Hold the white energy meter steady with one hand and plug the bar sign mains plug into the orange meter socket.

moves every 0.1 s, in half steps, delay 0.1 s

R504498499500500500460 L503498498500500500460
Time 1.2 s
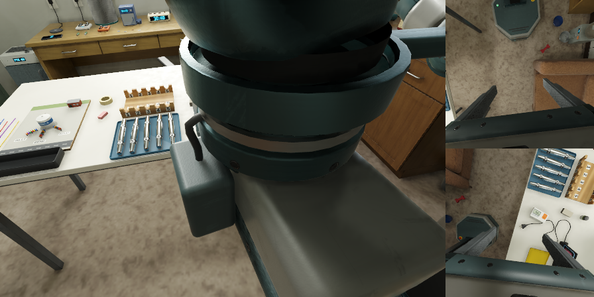C543 R503559413500600500467500594128e579499452 L502558270500600500533500406128e558504207

R501498502500504500460 L503500510504496502460
R499498506501512502479 L504502528512490503470
R494498512503526500500 L503506562525476506500
R489498519506542501500 L502512596538462506500
R483500526506558501500 L502516628552452505500
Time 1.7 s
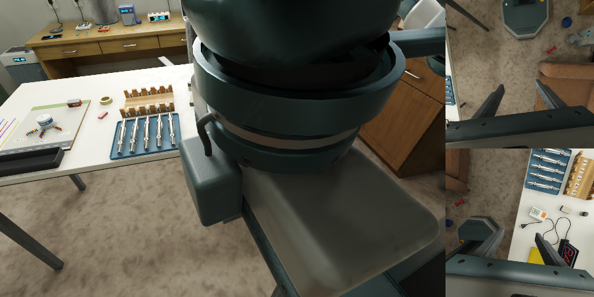C543 R502559414500600501479499598086e578497451 L502559278497599511544511411086e558507206

R479502532507570502500 L503520646561446503500e487556487
R476502537508576504500 L503518656567444498500e486566488
R477500539508578504500 L503518658571444493500e485572491
R477500539508580507500 L503518661574446487500e480590501
R477500539508580507500 L503518661573450483500e479598509
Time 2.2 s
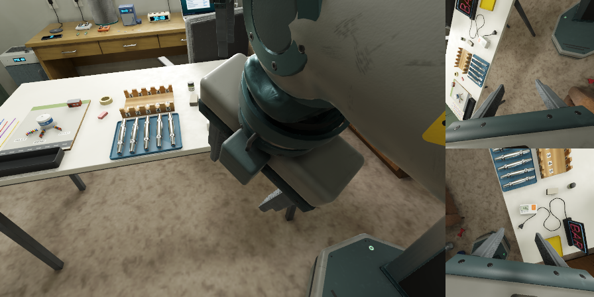C543 R497560422501600506532494595086e577490447 L501564310486585550573543447086e555520204

R477502539508580507500 L503520661575452479500e476608521
R477500539506580508500 L503518661577456475500e478614527
R476502537507580509500 L504520663577460472500
R477500539509580511500 L504518660579466468500
R474502538509578511500 L506520662579472465500
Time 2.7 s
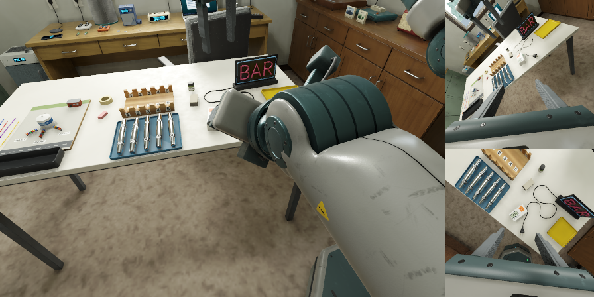C543 R491560430500599511579493560086e574484443 L501569344477553582590543498086e550542211

R475500540509578511500 L504520660580476462500e497678597
R476500537507576512500 L505518657578480463500e509684618
R480500533507570512500 L504518653575486463500e526684633
R486498527506556511500 L505514629565490469500e538664628
R491498520503542508500 L503510597551494475500e541630610
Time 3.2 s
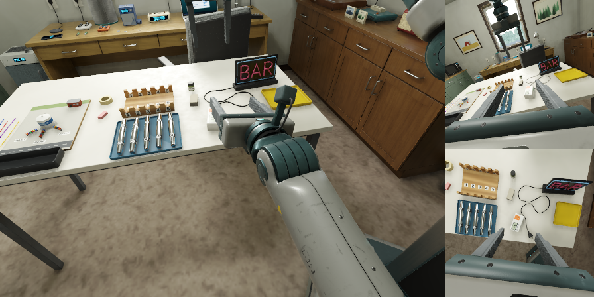C543 R486561438500599516599498512086e570481438 L500573376474510596596511525086e551578234

R495498509504526505500 L502506560533496484500e534586578
hold
R500496500501504502500 L502500509
hold
hold
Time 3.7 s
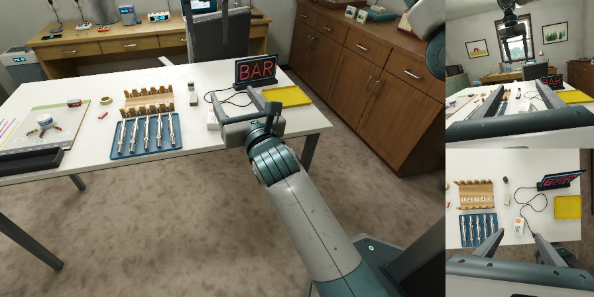C543 R485561439500598517600500500086e569480436 L500574384472498596596500528086e555589243

hold
hold
hold
R505496496 L506496498
R508494497 L509494498
hold
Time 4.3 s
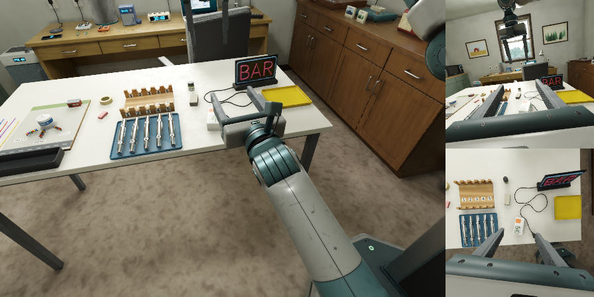C543 R485561439500599517600500500086e569480436 L500574384472498596596500528086e556589243

hold
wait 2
R502498499
R503504498e492506496 L504502499e498504501
R503514498e492516496 L506512498e498514501
R503526498e493530498 L504526499e498528501
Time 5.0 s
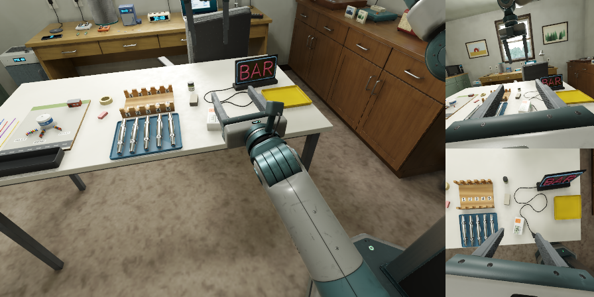C543 R485562439500599517600500500086e569480436 L500575384472498596596500528086e556590243

R502538499e493544498 L503538498e500540503
R502550499e493554501 L503550498e500550503
R503560500e493560501 L504560499e501554502
R504560499e494560502 L504560499e501556502
R504556499e493558501 L504556499e500554503
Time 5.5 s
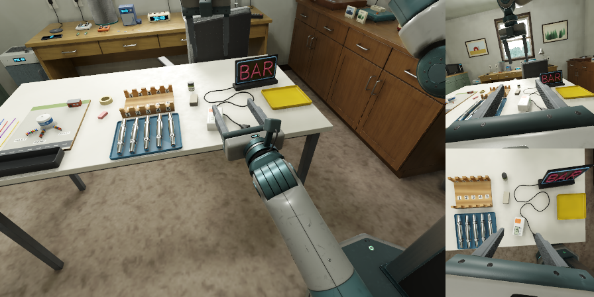C543 R485573439500599517600500500086e569490436 L500586384472498596596500528086e556600243

R503552498e494558499 L504550499e500552503
R503550498e494558499 L504550499e500552503
R503552498e494558499 L504550499e500552503
R502550499e494556499 L504550499e500552503
R503550500e494556499 L504550499e500552503
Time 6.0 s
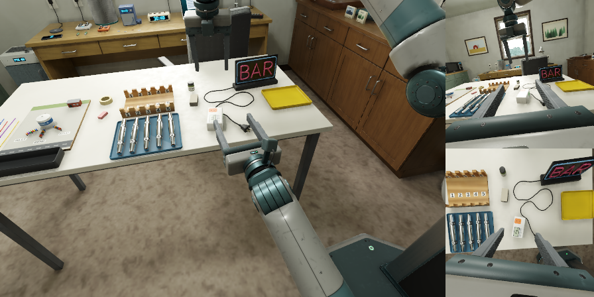C543 R485584439500599517600500500086e569502436 L500597384472498596596500528086e556611243

R503548500e494556499 L504548499e500552503
R503550498e494558499 L504550499e500552503
R503552498e494558499 L504552499e500554503
R503554498e494558499 L504554499e500554503
R503550500e494558499 L503550498e498552501
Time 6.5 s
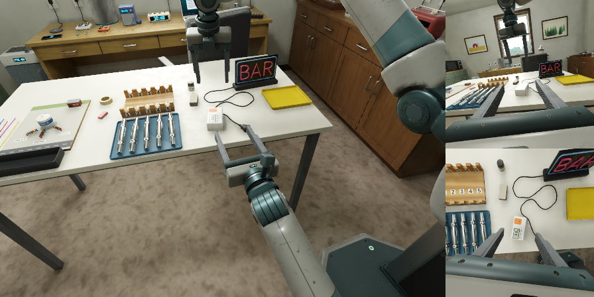C543 R485596439500599517600500500086e569513436 L500609384472498596596500528086e556623243

R502552499e494558499 L503552498e500554503
R502550499e494558499 L503550498e500552503
R502550499e494556499 L504548499e500552503
R503548500e494556499 L504548499e500552503
R504548499e494556499 L504548499e500552503
